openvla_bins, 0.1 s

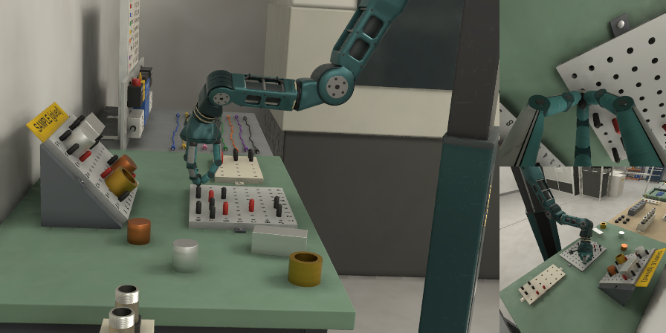R -125 28 1716, -6 97 24, 62 23 -75, 6, tips 0 -12 151, 9 5 151, -10 6 151. Base. Camera 499, 6 -97 -24

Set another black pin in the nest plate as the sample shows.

128 130 128 128 128 128 6 128 128 128 128 128 128 128 128 128 128 128 128
